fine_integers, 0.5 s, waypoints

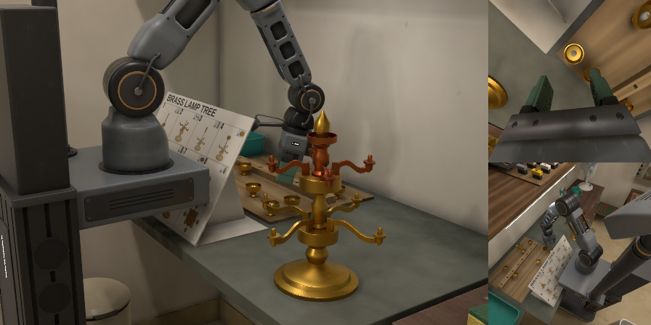R 399 -72 117, -20 13 -97, 56 83 0, 62. Base. Camera -419 -1150 533, 53 80 -28, 84 -55 1
39884,-7154,11722,-8497,-27833,-952,6227,0,0,0

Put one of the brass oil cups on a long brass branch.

38202,-4812,6599,-4824,-28400,-636,6226,0,-6,-4
